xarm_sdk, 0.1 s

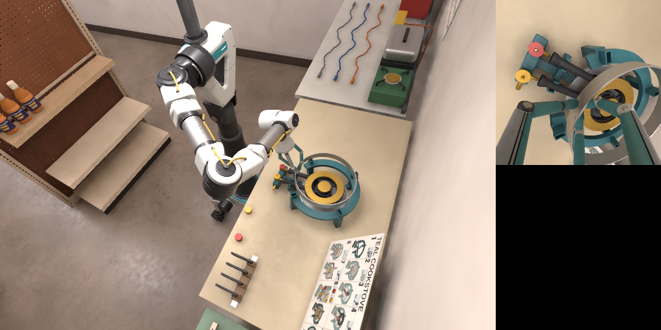R 404 -56 162, 34 4 -94, 93 8 35, 0, tips 0 -5 197, 4 4 199, -3 4 199. Base. Camera 724 -667 1222, -41 41 -82, 83 54 -14
arm.set_servo_cartesian([403.9, -55.9, 162.3, 159.8, -0.6, 95.3])
arm.set_gripper_position(0)
arm.move_thumb(0.0, -5.5, 197.4)
arm.move_index(3.6, 3.9, 198.7)
arm.move_middle(-3.1, 4.0, 199.1)
base.move(0.0, 0.0, 0.0)

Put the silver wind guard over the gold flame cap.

arm.set_servo_cartesian([403.0, -57.9, 153.8, 159.5, -0.2, 94.8])
arm.set_gripper_position(257)
arm.move_thumb(0.0, 23.1, 184.0)
arm.move_index(-31.6, -18.6, 176.2)
arm.move_middle(33.6, -18.8, 175.5)
base.move(0.1, 0.0, 0.0)
